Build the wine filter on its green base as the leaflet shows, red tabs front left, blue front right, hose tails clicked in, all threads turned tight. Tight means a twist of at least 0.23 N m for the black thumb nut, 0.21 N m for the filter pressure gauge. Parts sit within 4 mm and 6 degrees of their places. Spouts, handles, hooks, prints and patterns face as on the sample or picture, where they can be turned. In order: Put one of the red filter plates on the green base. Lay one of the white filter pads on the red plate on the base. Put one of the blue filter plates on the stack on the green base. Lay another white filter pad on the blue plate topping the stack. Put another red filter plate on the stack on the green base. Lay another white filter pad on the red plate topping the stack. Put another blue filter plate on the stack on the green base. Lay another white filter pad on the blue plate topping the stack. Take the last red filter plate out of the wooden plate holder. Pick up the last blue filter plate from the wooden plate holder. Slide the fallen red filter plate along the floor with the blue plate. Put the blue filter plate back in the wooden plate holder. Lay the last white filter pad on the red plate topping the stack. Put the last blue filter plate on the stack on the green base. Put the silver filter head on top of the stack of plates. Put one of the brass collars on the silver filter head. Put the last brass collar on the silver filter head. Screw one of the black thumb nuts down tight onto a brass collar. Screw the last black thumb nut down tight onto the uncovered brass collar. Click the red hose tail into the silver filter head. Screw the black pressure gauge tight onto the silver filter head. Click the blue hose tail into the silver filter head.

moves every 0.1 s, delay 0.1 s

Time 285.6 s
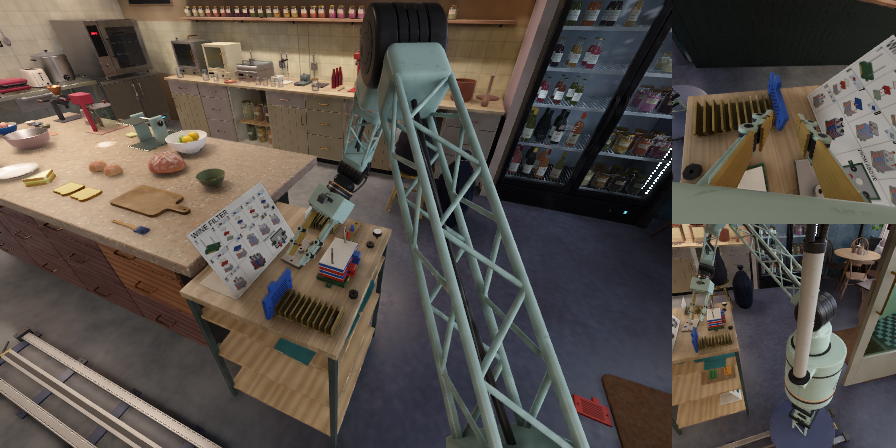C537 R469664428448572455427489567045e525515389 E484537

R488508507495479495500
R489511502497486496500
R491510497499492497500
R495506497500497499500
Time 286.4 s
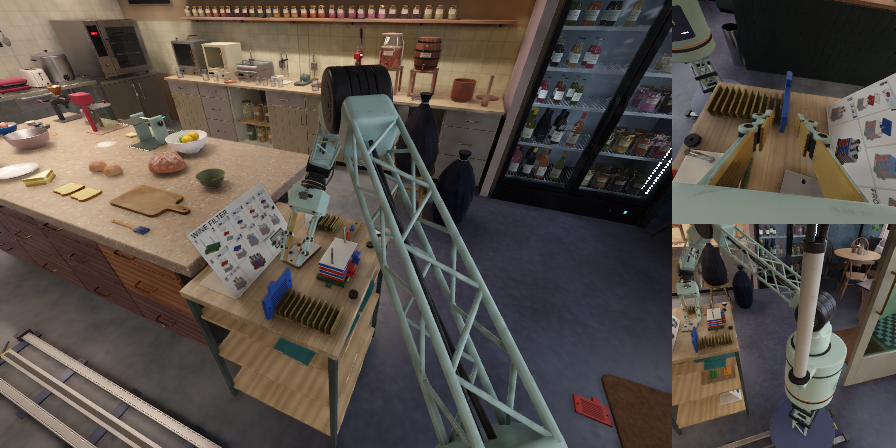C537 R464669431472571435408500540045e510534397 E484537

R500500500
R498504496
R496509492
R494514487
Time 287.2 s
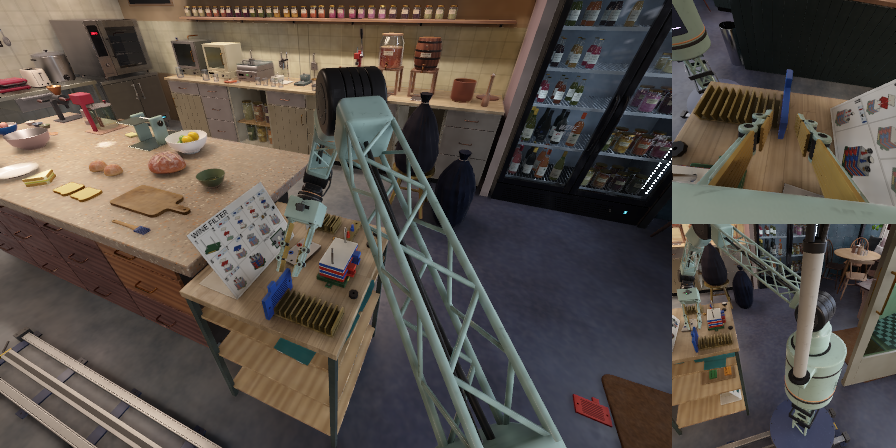C537 R460677424472571435408500540045e507535396 E484537

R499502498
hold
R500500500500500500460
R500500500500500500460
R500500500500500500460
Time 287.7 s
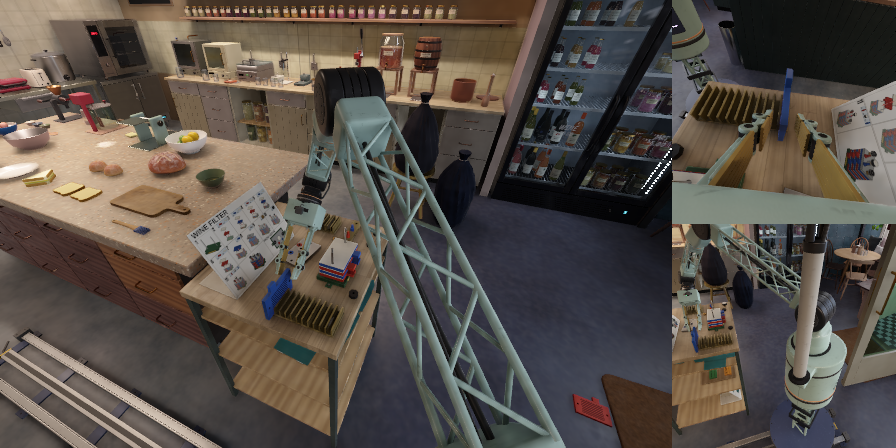C537 R460678423472571435408500540045e506535396 E484537

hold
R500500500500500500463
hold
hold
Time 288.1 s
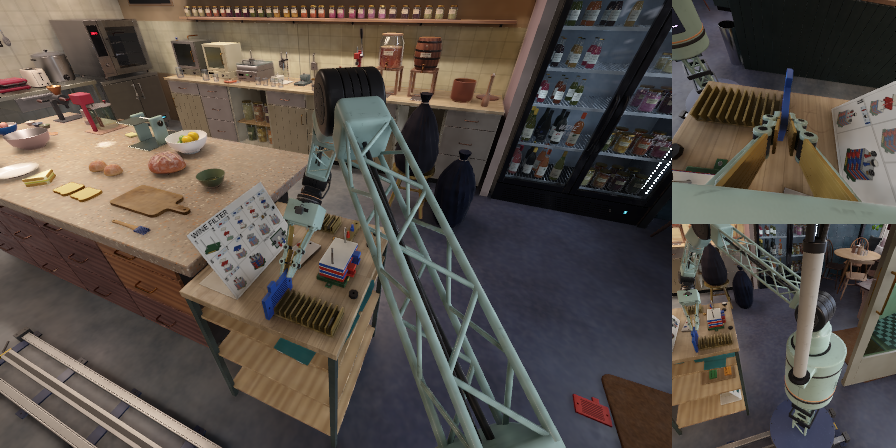C537 R460678423472571435408500540013e506535396 E484537

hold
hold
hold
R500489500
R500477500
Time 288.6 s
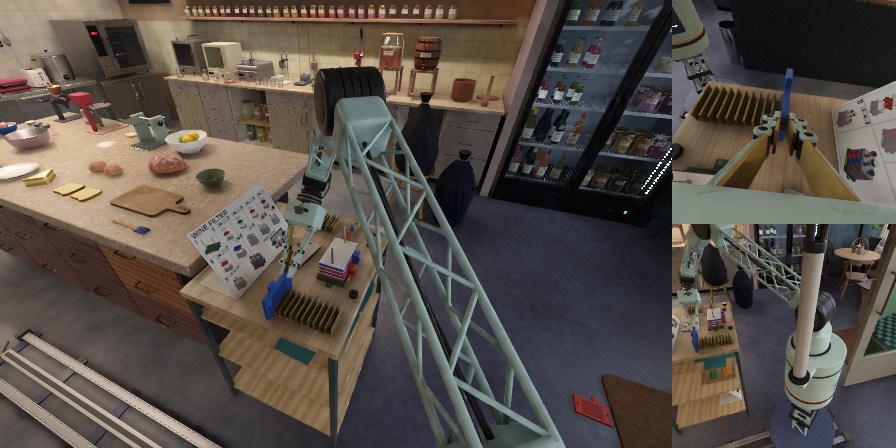C537 R460678423472571435408500540012e507535396 E484537

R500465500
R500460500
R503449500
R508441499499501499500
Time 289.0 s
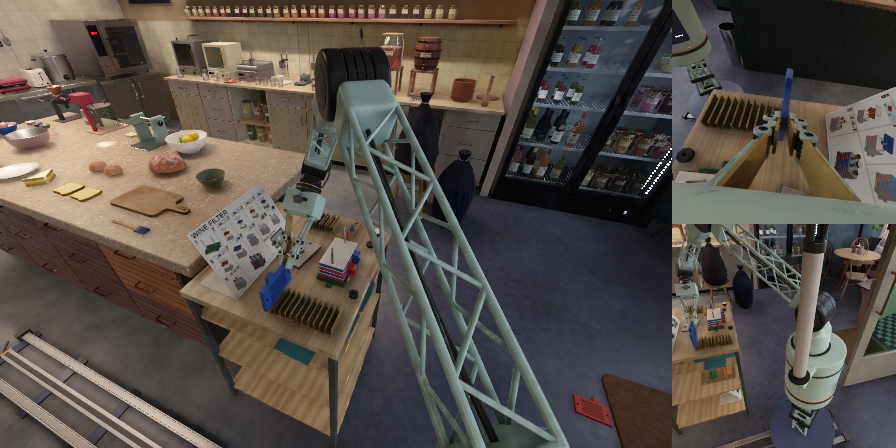C537 R460665423472572436409500541012e508526392 E484537

R523443497501505497500
R539453495502509494500
R555471494503513492500
R564488493505516490500
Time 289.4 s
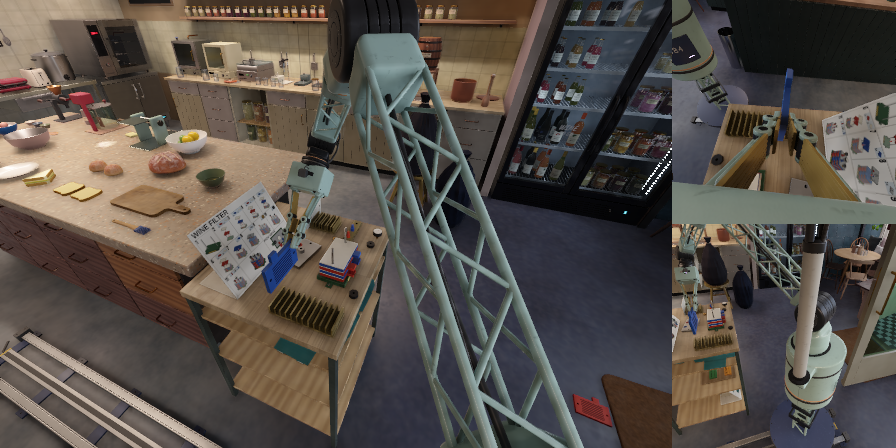C537 R469642422471575441412503548012e516506381 E484537

R568499492506516489500
R569502492507515488500
R568504492507515488500
R567504492507515488500
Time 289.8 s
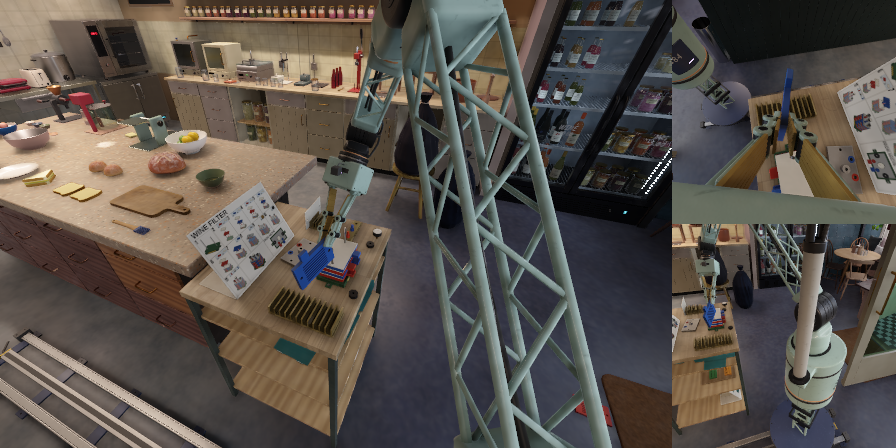C537 R497640418468585458428508569012e534488368 E484537

R568503492508515488500
R568504493508515489500
R568505492508515489500
R567508493507515489500
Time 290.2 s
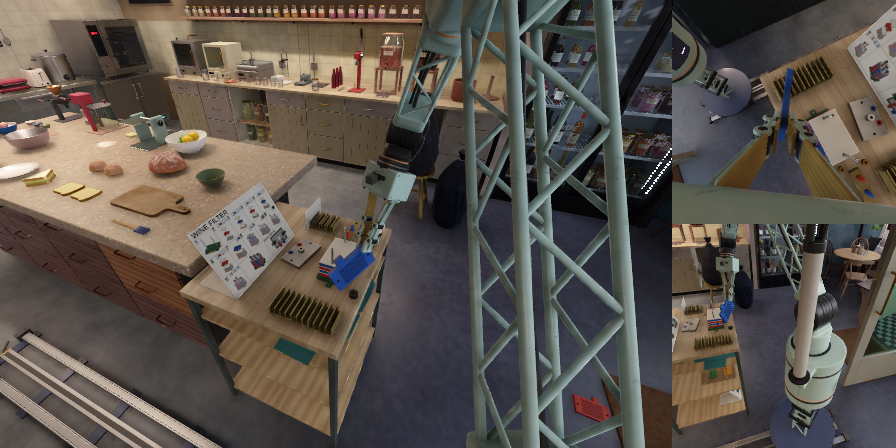C537 R527642414473593477448507585012e548475355 E484537

R567510493506515490500
R567513494506515490500
R567517493505515491500
R565519494505515491500
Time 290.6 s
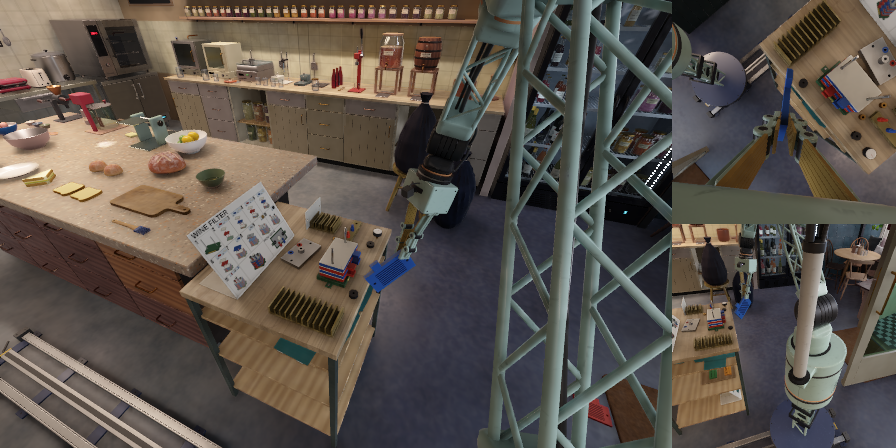C537 R556646411481598493471501596012e561469346 E484537

R565523495504515492500
R564525495503514492500
R563529495503513493500
R561531495503513493500
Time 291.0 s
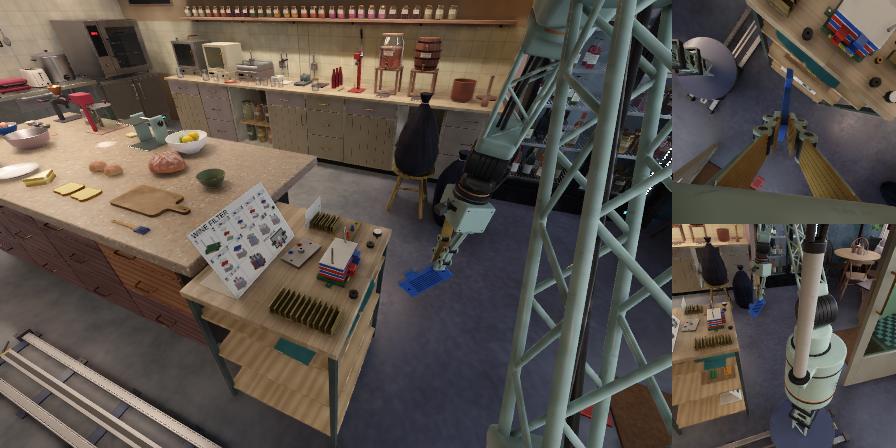C537 R583656408490599503493496600012e574471345 E484537

R560534496502513494500
R558537496502513495500
R557540497502512495500
R555541497502511495500
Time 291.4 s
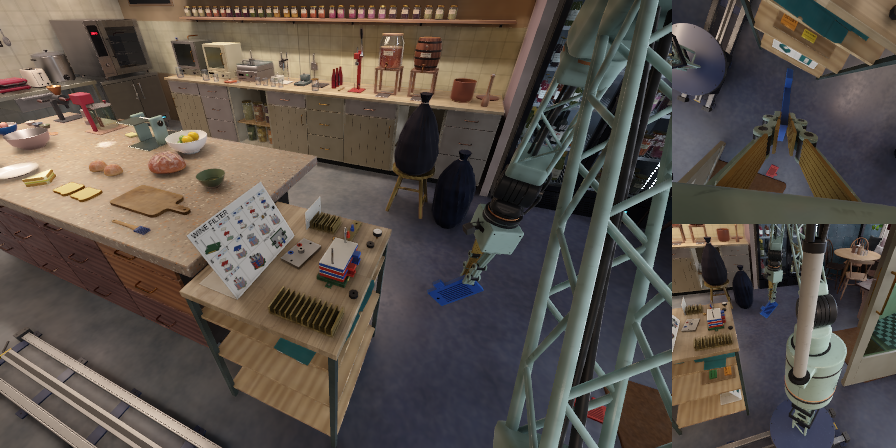C537 R609670405497600508512492599012e590480351 E484537

R553544497501510496500
R552547498501510496500
R551548498501510496500
R550549498502509496500
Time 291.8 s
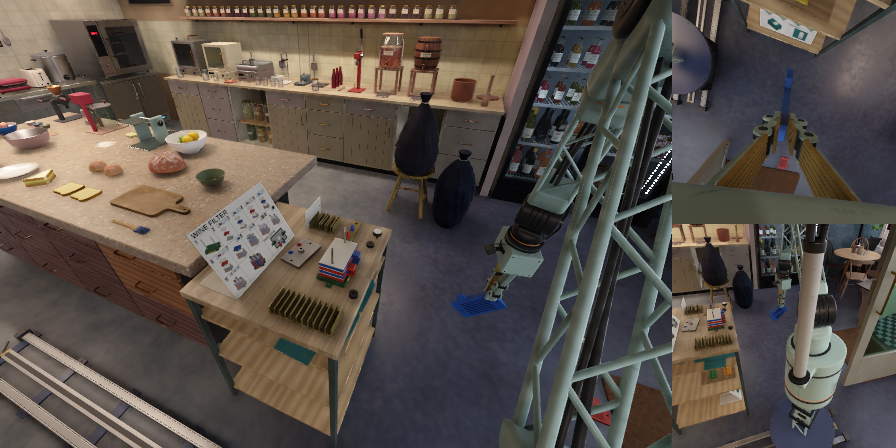C537 R632688404502600510527490596012e608494358 E484537

R550549498502509497500
R549549498503509497500
R550549497503508496500
R550549497504508496500
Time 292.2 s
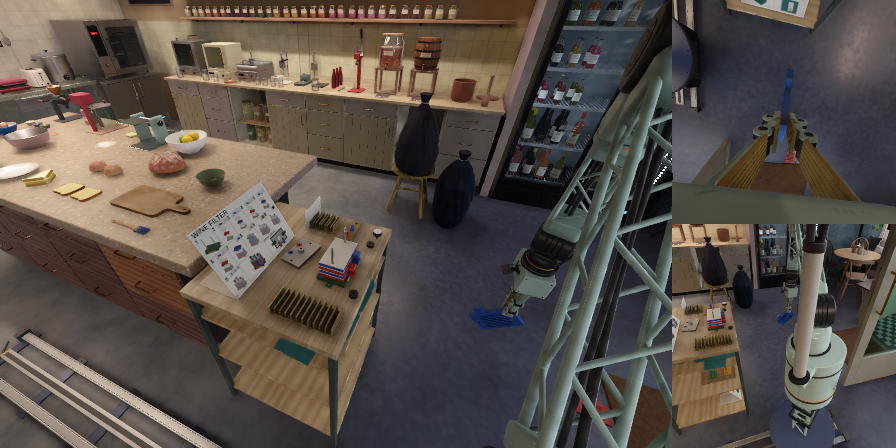C537 R653709403506599511540487591012e626513364 E484537

R549549497504508496500
R550550497504508496500
R550549497505508495500
R549549498506507495500
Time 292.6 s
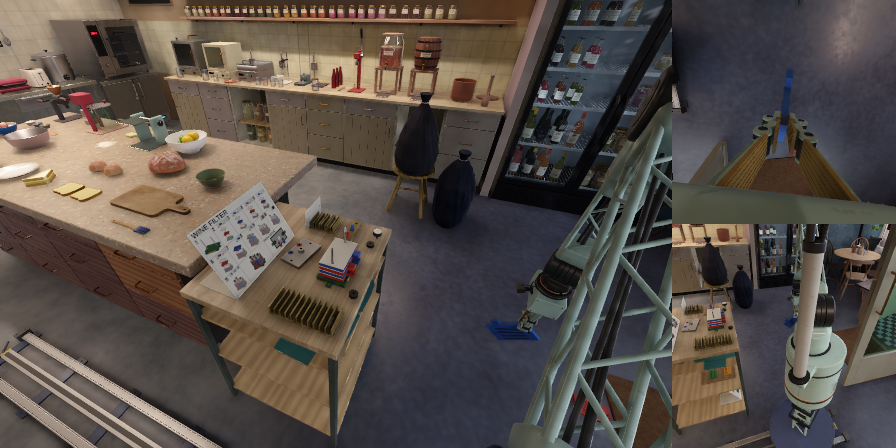C537 R674730402512598514550482585012e643533365 E484537

R549550497506507495500
R549550498506507495500
R549548498506507494500
R549548498506507493500
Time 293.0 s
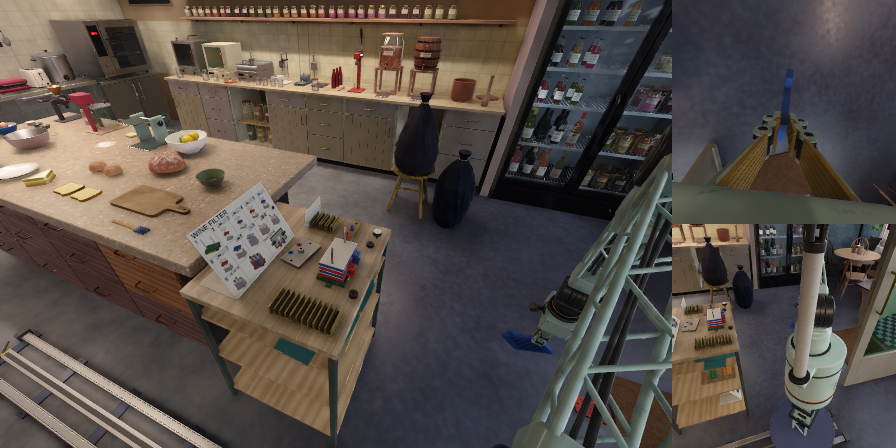C537 R695751401518596519558474577012e657555363 E484537

R549549498507507493500
R549549498507507493500
R548549498507507493500
R548549498508506493500
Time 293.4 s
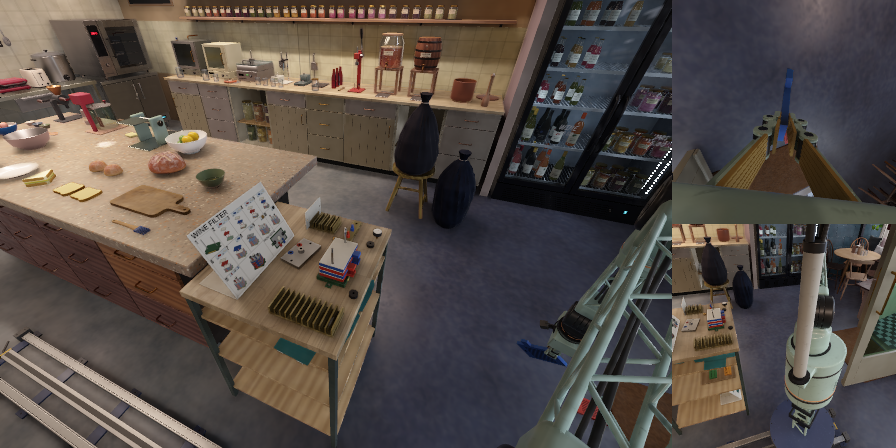C537 R717772399528593524563464569012e669579358 E484537

R549549498509506492500
R549549498509506491500
R548549497509506491500
R547549497509505490500
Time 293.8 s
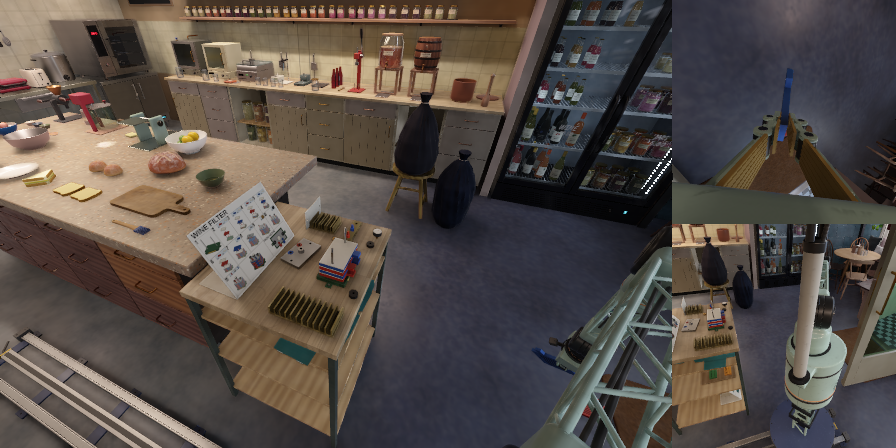C537 R738792399538587530565451558012e677606351 E484537

R545546498509505490500
R541541498509505490500
R531532498508504491500
R520522499506502493500
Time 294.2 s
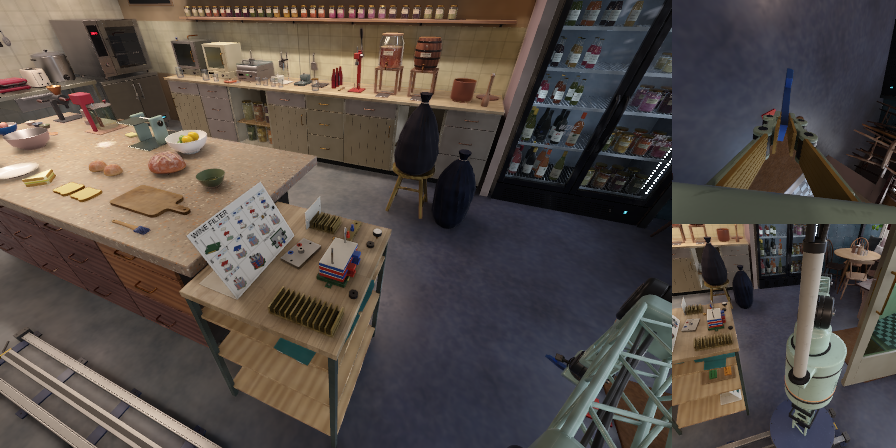C537 R758812397550579536563438547012e679635343 E484537

R509511499
hold
R499500500
hold
